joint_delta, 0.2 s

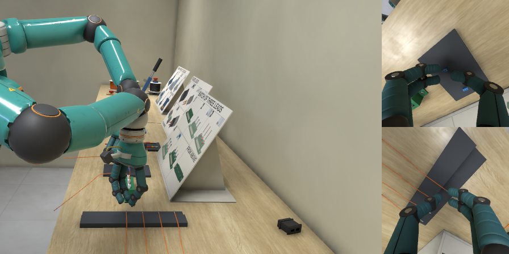R joints 71 50 -55 103 72 -95 -67, 468 -154 50, 0 0 -100, -65 76 0, 10, tips 0 -14 145, 12 13 146, -12 13 146. L joints 112 53 -116 102 103 -54 -68, 452 159 35, -7 -1 -100, 66 75 -5, 16, tips 0 17 129, 12 -16 131, -12 -16 131. Torso joints 451. Base. Camera 421 -1020 435, 21 95 -22, 98 -19 9

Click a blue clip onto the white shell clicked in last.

R500500500500500500500501t500501500i500499500m500500500 L491487495496486507519501t500500500i500499500m500500500 B500500500
